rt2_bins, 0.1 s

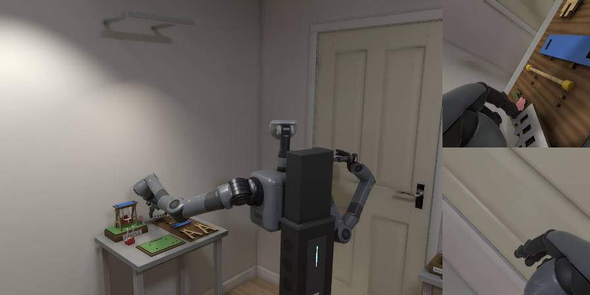R 244 -533 352, 94 35 3, 34 -92 20, 96, tips 17 -13 122, 29 106 123, 6 107 125, -18 107 121. L 670 375 43, 33 -1 -94, -8 100 -4, 44, tips 16 -5 124, 27 -86 125, 6 -44 68, -13 -40 60. Base. Camera -1170 1047 776, 85 -50 -18, -51 -86 0

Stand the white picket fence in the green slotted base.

0 129 128 128 128 128 128 0 128 128 128 128 128 128 128 128 128 128 128 128 112 134 131 129 120 132 178 128 128 128 128 128 128 128 128 128 128 128 128 128 128 128
